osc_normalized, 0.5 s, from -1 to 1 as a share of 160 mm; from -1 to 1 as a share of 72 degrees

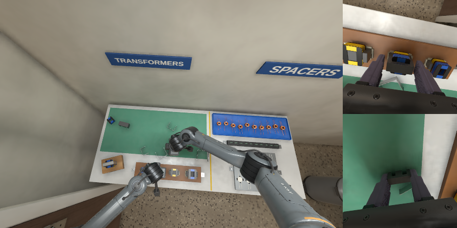R 339 4 817, 0 17 -99, -100 0 0, 41. L 209 76 853, 2 0 -100, 7 100 0, 61. Base. Head 0 69. Camera 216 0 1733, 36 0 -93, 0 -100 0

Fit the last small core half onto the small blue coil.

[-0.002, 0.002, 0.077, 0.000, 0.000, 0.000, 0.22, 0.082, 0.080, 0.233, -0.001, -0.001, 0.035, -0.29, 0.000, 0.000, 0.000, 0.000, 0.000]
